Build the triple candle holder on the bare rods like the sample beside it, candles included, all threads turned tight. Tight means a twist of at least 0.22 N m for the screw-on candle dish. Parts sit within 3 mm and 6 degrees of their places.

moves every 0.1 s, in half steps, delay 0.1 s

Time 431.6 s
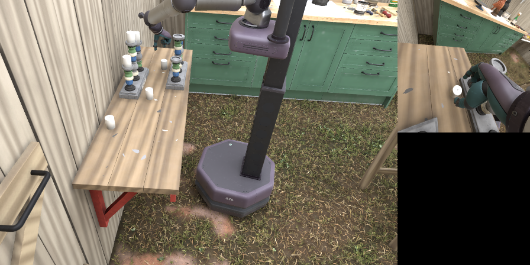C540 R457677640483597516567499575037t515511624i515583625m506544574r490540566l479539560e493587544

R535544512508514510500
R536532516505510507500
R527528513503506503500
R515520507
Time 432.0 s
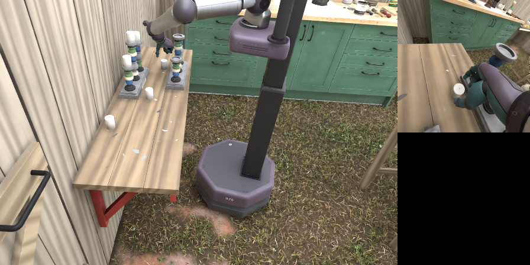C540 R461685641479595522572500569037t515511624i515583625m506544574r490540566l479539560e494593544

hold
R505502502
hold
hold
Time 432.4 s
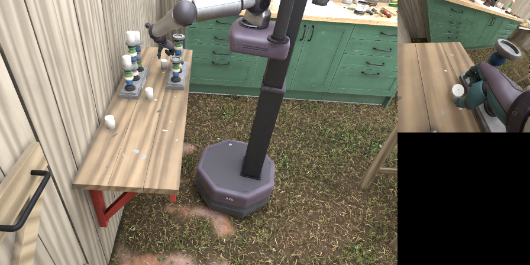C540 R463687642479595522573500569037t515511624i515583625m506544574r490540566l479539560e494594544

hold
R501508502
R500520500
R501536502
R501544502t500506500i500495500
R501542502
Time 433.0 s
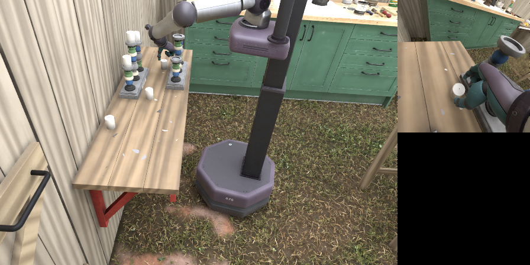C540 R462690642479595523573499569037t515511624i515583625m506544574r490540566l479539560e494596544

R501532502i500495500
R501518502t500504500i500495500
Rt500503500i500495500
Rt500503500i500495500
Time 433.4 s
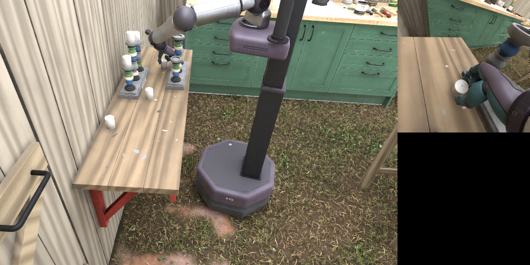C540 R462697642479595522573499569028t515517624i515576625m506544574r490540566l479539560e494601546

Rt500504500i500495500
Rt500504500i500495500
Rt500504500i500498500
R502496499t500502499i500497499r500500499l500500499
R499484498t500506499i501492499m500500498r500500498l500501498
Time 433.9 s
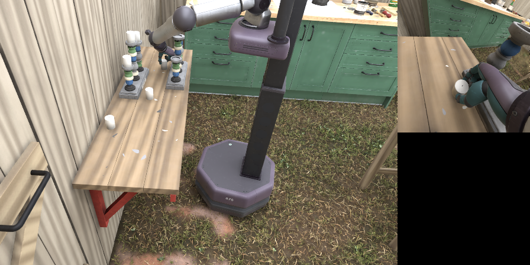C540 R462697642479595522573500569023t515521624i515573626m506543574r490540566l478539560e494601546

R493466494501496502500t500510498i501488497m500500497r500500497l501500497
R478440483501490502500t501511498i501489498m500500497r500500497l501501497
R467420470500482500500t501512498i501489498m500500497r500500497
R457408454500476500500m500500497r500500497l501501498
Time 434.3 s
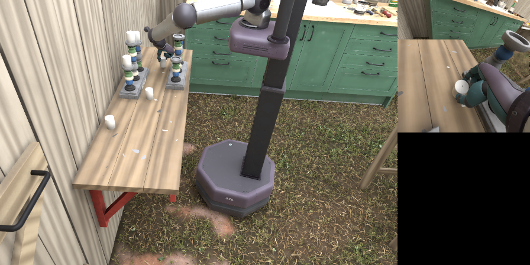C540 R459688639478595522569500572021t515521624i515571625m506543571r490540563l479540556e494595543

R454404442500472500500m500500497r500500497l500500498
R460406430500470500500m500500497r500500497l500500498
R471408419500468500500
R489414410500468500500m500500497r500501497l500501498e553428426
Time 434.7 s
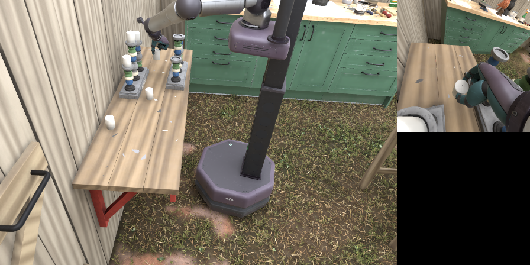C540 R451672628475595517555500583021t515521624i515571625m506544567r490540559l479540554e499582533

R507418405500466500500e567428419
R528426406500466500500m500500497l500501498
R549432411500466500500m500501498r500501498l500501498
R573440421500466500500
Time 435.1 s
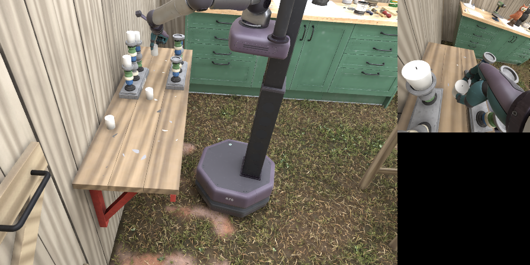C540 R454659611471595512537500593021t515521624i515571625m506544564r490541557l478541552e512569519

R590444432500464500500
R604452441500464500500
R612458451500464500500
R615472460500466500500
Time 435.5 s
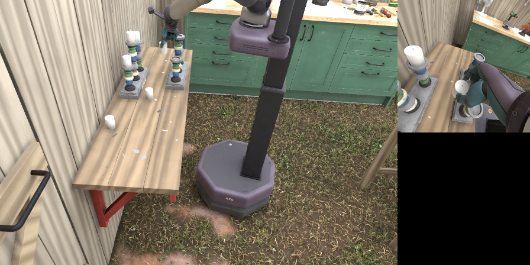C540 R470650600469595506517500599022t515521624i515571625m506544563r490542556l478542551e529552512

R613486470499466498500
R600502481499472498500
R584510489500478500500
R556514496500486500500
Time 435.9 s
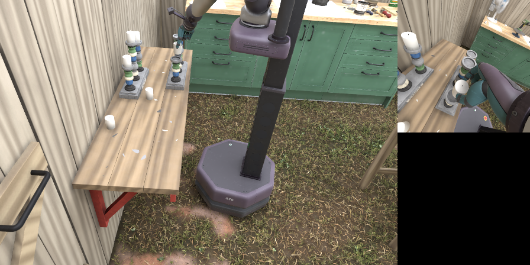C540 R488649595469595500499500600022t515521624i515571625m506544563r490542556l478542551e538539514

R533514498500490500500
R515510501
hold
hold
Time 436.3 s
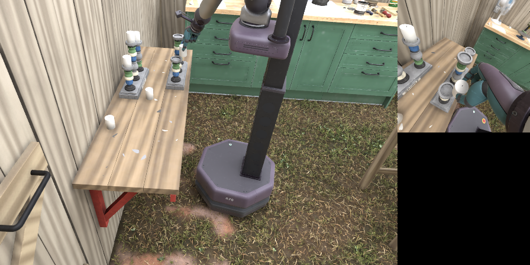C540 R492651594469595499494499600022t515521624i515571625m506544563r490542556l478542551e538537516

hold
hold
R485500499
R467500498
R455504496
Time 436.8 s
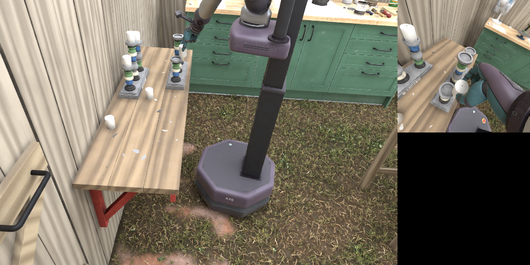C540 R490651594469595499494500600022t515521624i515571625m506544563r490542556l478542551e537538515

R455506496
R469510497
R483512500
R494516502
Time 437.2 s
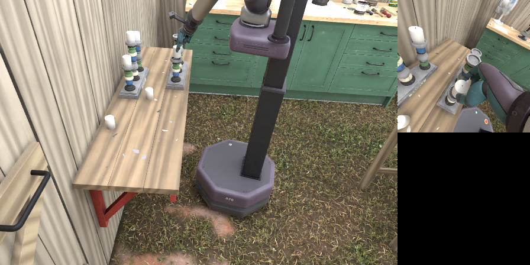C540 R484653593470595499494500600022t515521624i515571625m506544563r490542556l478542551e535541514

R499516503
R503514501
R503512501t501509499i501491498r499501500
Rt500503500i500497500r500501500
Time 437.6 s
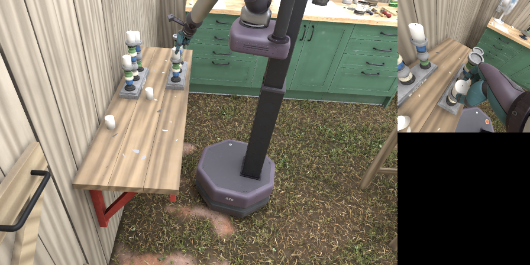C540 R483656593469595499495500600022t515521624i515571625m506544563r490542556l478542551e532543514

R503504501t500499500i500501500r500499500
Rt500497500i500503500r500499500
Rt500495500i500505500
Rt500490500i500511500m500499505r500499504l500498504
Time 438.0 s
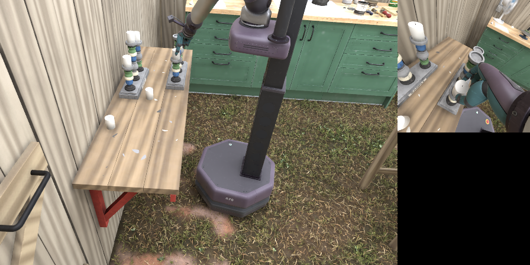C540 R483657593469595499495500600025t515519624i515573626m506544563r490542556l478542551e532544514

Rt500493500i500509500m500500506l500499503
Rt500496500i500505500m500500506r500499507l501498506
R501498502m500500506
R498488501498498501500m500499505r500499503l500500503
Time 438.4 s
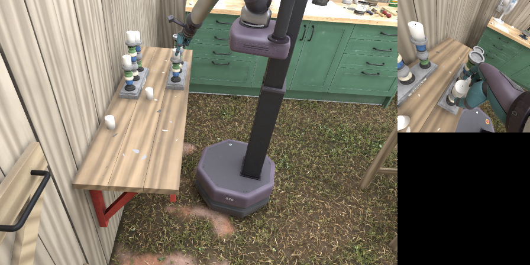C540 R483657593469595499495500600037t515511624i515582626m506544570r490540562l479540556e532544514

R489478500498494501500i500501500r500500502l500500502
R466472496501488502500r500500502l500500502
R440476489501482502500
R412488476501474502500
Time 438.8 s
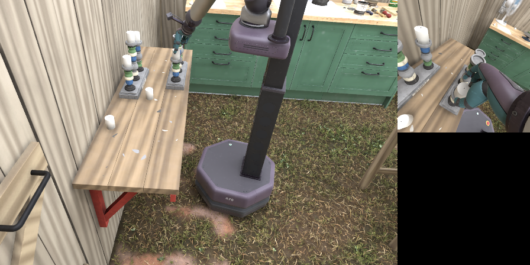C540 R479653593469595497490500600037t515511624i515583626m506543574r490540565l478539559e532541516

R399500466499470503500r500500501
R410516455500470504500
R428530446498472505500
R449554434497470508500
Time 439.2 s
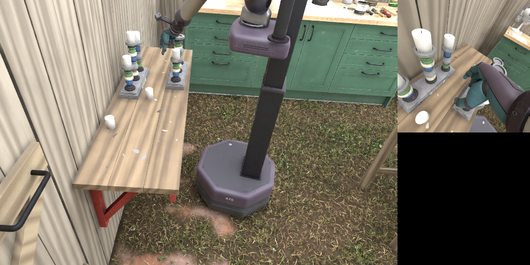C540 R462655585469595491472500596037t515511624i515583626m506543574r490540566l479539559e527541519

R461574427497468508500
R473594425495466510500
R480604424495464508500
R485606427495464508500e455578496
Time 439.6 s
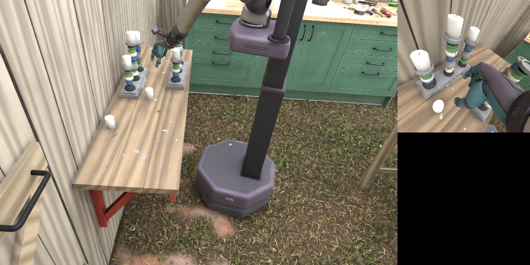C540 R456667573467593484456500590037t515511624i515583626m506543574r490540566l479539559e522547519

R489600431496466506500
R493584449497474503500
R496564467499484503500
R499538485498492501500
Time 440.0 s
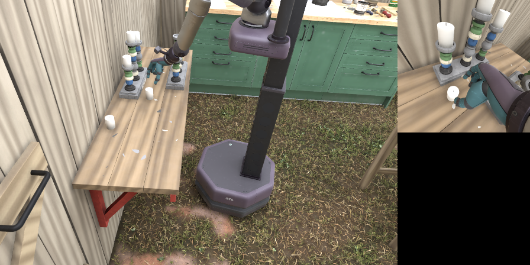C540 R454684562468592476440500580037t515511624i515583626m506543574r490540566l479539559e515560519

R500518496
hold
hold
hold
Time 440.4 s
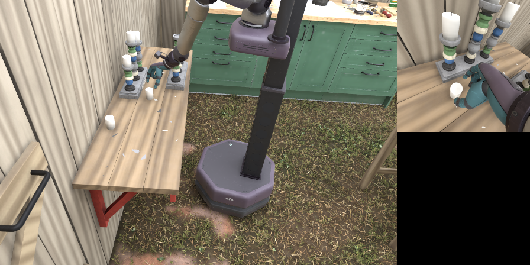C540 R453688560468591475438500578037t515511624i515583626m506543574r490540566l479539559e514565519

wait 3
R501496504
hold
hold
R503498501
hold
hold
R499508498
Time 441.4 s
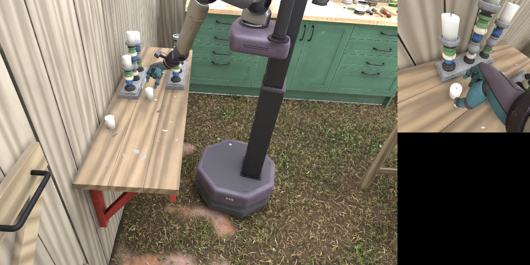C540 R453687560468591475438500579037t515511624i515583626m506543574r490540566l479539559e513564519

R497520497
R493534494
R491542493t500505500i500496500
R491540493
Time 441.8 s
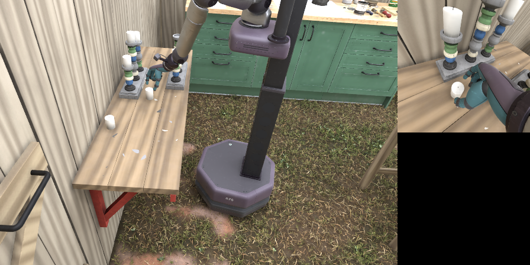C540 R452692559469591475438500579036t515512625i515582626m506543574r490540566l479539559e513569518

R494532496i500496500
R499518498t500504500i500495500
Rt500504500i500495500
Ri500494500
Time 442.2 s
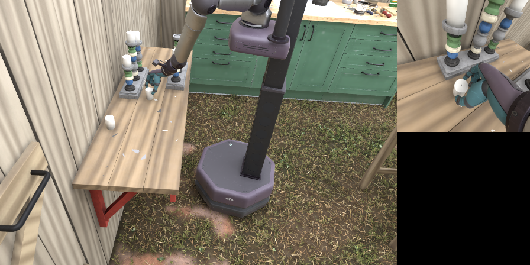C540 R451697559468591475438500579027t515518625i515576626m506543574r490540566l479539559e512574518

Rt500504500i500494500
Rt500504500i500493500
Rt500504500i500493500
R501496502t500502499i500496499
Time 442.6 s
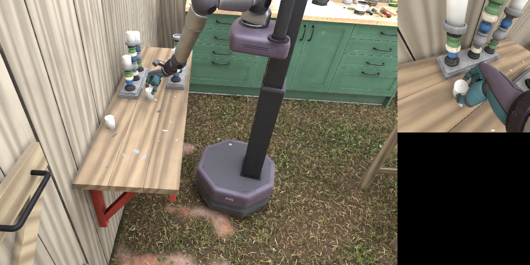C540 R451697559468591475438500579022t515520625i515571626m506543574r490540566l479539559e512574518

R500482504t500507499i501492498m500500499r500500498l500500499
R500464511t501512498i502489497m500500497r500500497l501500497
R497438531501502502500t501513498
R496418551t501514497i501488497m500500497r500500497e491424533
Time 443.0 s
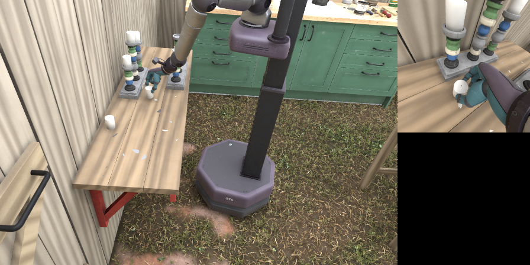C540 R451692560468591475438500579021t515520625i515570625m506543571r490540563l479539557e512569519

R495406572500504500500m500500497r500500497l500500498
R500402584500504500500m500500497l500500498
R506404594500506500500t501512498m500500497r500500497l500501498
R512406598
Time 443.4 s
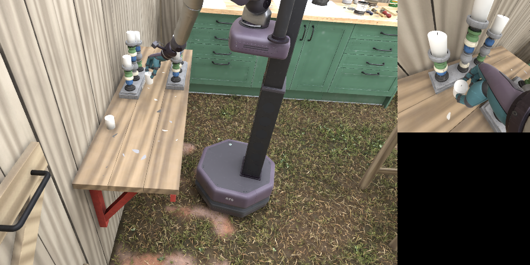C540 R450676574467591476440500580021t515521624i514570625m506543568r491540560l479540555e509553530

R520410602500504500500m500500497r500501497l500501498
R523414605500504500500
R528420607500506500500e505418599
R531424610m500501498r499501498l500501498e512426598
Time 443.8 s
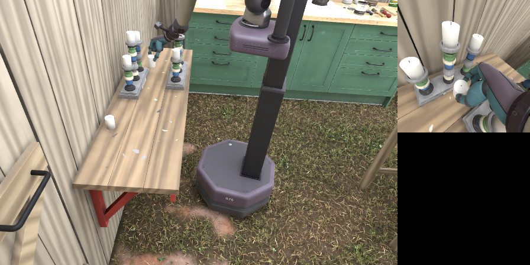C540 R452663589467591477442500582021t515521624i514570625m506543565r491541558l479541553e508541543

R535430613500504500500e517432601
R537434614498506501500e522436603
R543440614498506501500m500501499r500502499
R550442614500506500500
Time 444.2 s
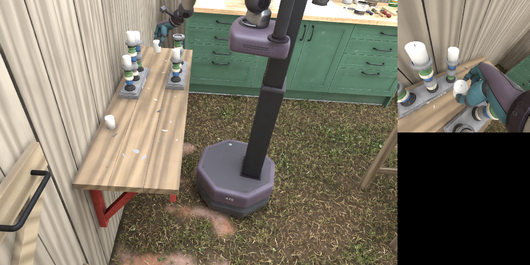C540 R459649611466591478445500584022t515521624i514570625m506544563r490542556l478542551e512525565

R559448610500506500500
R567450607500506500500
R578458603500508500500
R586466602e546470575
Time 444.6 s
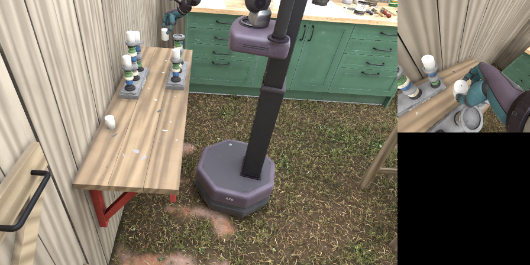C540 R468642627465591479448500585022t515521624i514570625m506545563r490543556l478542551e517519578

R594480595500506500500e535482570
R598492589500506500500
R592502574500506500500
R580510557
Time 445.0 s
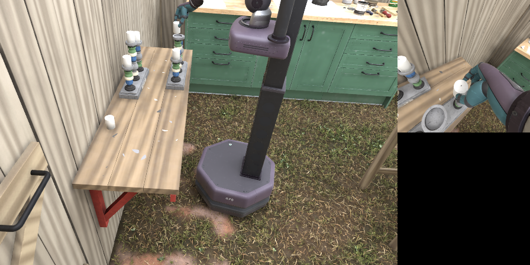C540 R485639645465591480452500587022t515521624i514570625m506545563r490543556l478542551e525515593

R555514539
R534514521500502500500
R517510511
hold
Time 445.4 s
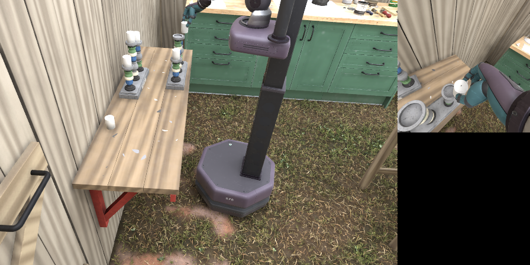C540 R492641650464591481452500588022t515521624i514570625m506545563r490543556l478542551e525516599

hold
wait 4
R501498497
hold
hold
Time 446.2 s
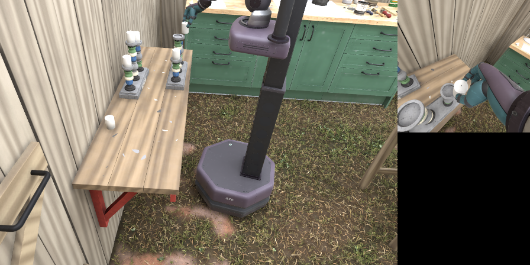C540 R493641651464591481453500588022t515521624i514570625m506545563r490543556l478542551e524517599

Rt500513498i502488498
hold
hold
R488500492
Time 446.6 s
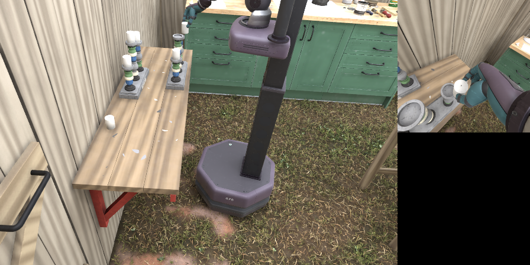C540 R493641650464591481453500588022t514521625i515570626m506545563r490543556l478542551e524517599

R475502484
R465504477
R465506477
R476510483
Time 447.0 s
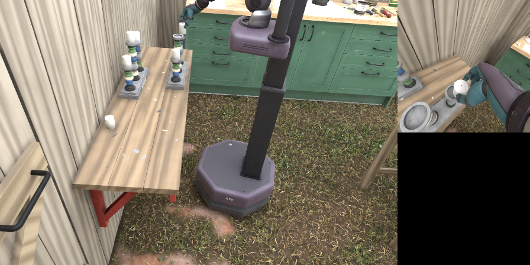C540 R488642647464591481453500588022t514521625i515571626m506545563r490543556l478542551e522517596

R486512490
R497516497
R500516500
R502514499
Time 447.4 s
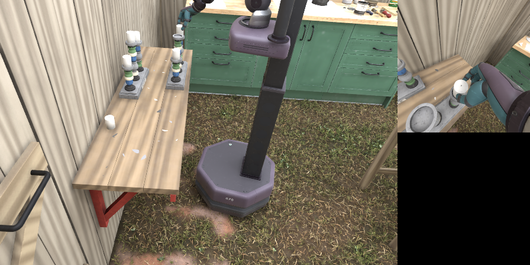C540 R486644646464591481453500588022t514521625i515571626m506545563r490543556l478542551e520519596

R502512499t501509498i502490498
R502508499t500503500i500497500
Rt500499500i500501500
Rt500497500i500503500
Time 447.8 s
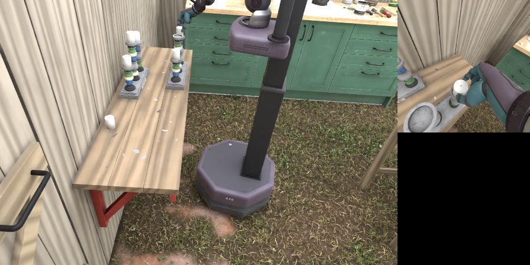C540 R485647646464591481453500588023t514520625i515571626m506545563r490543556l478542551e517521596

Rt500495500i500505500
Rt500489499i500512499m500499505r500498504l500498504
Rt501493500i500509500m500499506r500499504l500499503
Rt501496500m500500506r500498507l501498506
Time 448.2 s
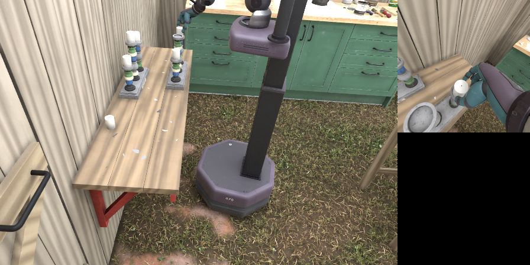C540 R485647646464591481453500588034t514513624i515580626m506544565r490542558l478540553e517521597

Rt501500500i501500500m500500506
R499488498i500499500m500500505r500500504l500500503
R493474492i500500499m500499504r500500502l500500502e517482483
R474462476499498503500t500499500i500501500r500500502l500500502e525472469
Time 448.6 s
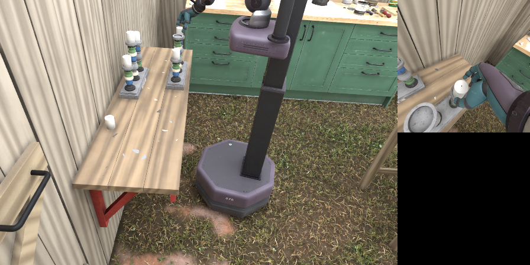C540 R485645646464591481453500588036t515511624i515582626m506544573r490541564l478540558e519520596

R453460456498496505500e525472458
R433470431495494508500r500500502e514480452
R423482411494494513500
R428496397491494516500
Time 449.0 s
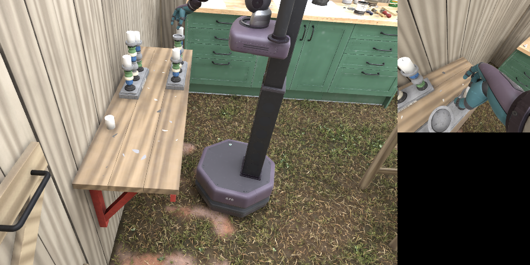C540 R475640636461589478450500587038t515511624i515583626m506543574r490541566l478539559e521516588

R438510387488494519500
R453522381487494522500
R462530378485494523500e454540447
R469536379485494523500
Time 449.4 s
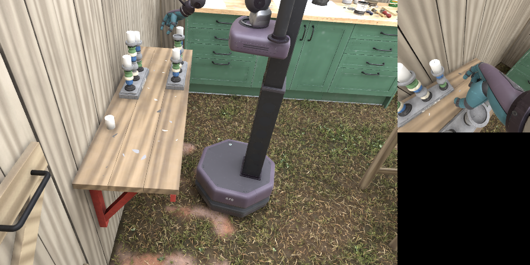C540 R464642615452582470447500585038t515511624i515583626m506543574r490541566l478539559e516520579

R473538378487494522500
R475540379486494520500
R475542379488494519500e456560435
R471542380489494517500e463558431
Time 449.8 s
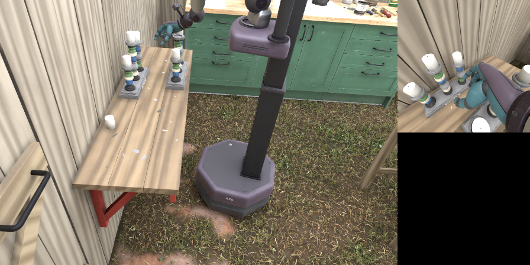C540 R460648596444574463445500583038t515511624i515583626m506543574r490541566l479539559e510526572

R467542380490494514500e471556425
R464540379
R463540379496496506500
R459540381499494503500
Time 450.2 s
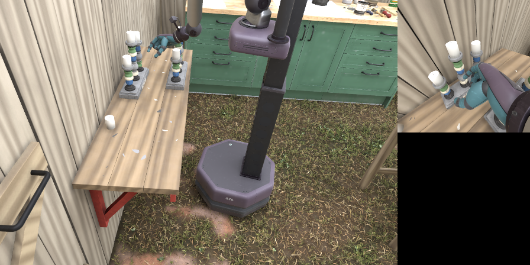C540 R452656572440568457442500582038t515511624i515583626m506543574r490541566l479539559e504538556

R457540382501494497500
R453540381504494494500e511532427
R453540381505494492500e518532423
R451542382508494488500
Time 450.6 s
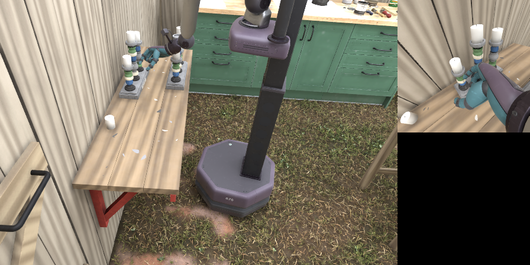C540 R445663554442569456439500580038t515511624i515583626m506543574r490541566l479539559e505542547

R448544385510494486500
R446546386511494485500
R446546386513494484500
R446544386514494486500
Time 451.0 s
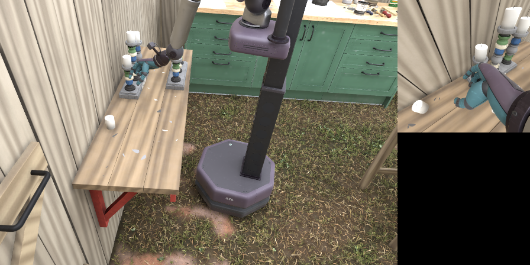C540 R435672532451577460436500577038t515511624i515583626m506543574r490541566l479539559e509552531

R446542386512494487500
R443540385510494488500
R443538385509494490500
R448538391505494492500
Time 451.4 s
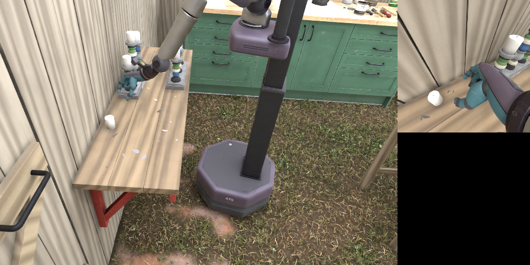C540 R425680511458583463434500575038t515511624i515583626m506543574r490541566l479539559e513564519

R454538406504494494500
R466534434
R480530458
R493520481
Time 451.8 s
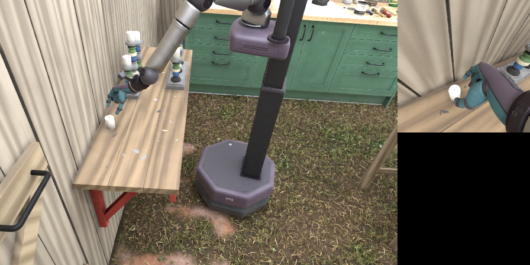C540 R418686498462585464432500573038t515511624i515583626m506543574r490541566l479539559e507575523

hold
R500500500
hold
hold
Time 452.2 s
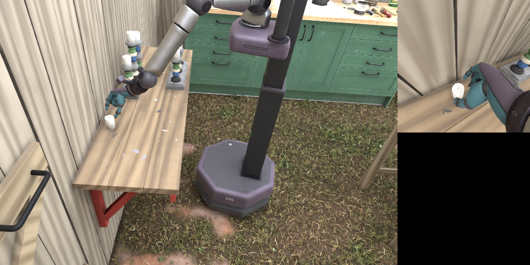C540 R417688497462585464432500573038t515511624i515583626m506543574r490541566l479539559e507577523

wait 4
R503496503
hold
hold
hold
R500508500
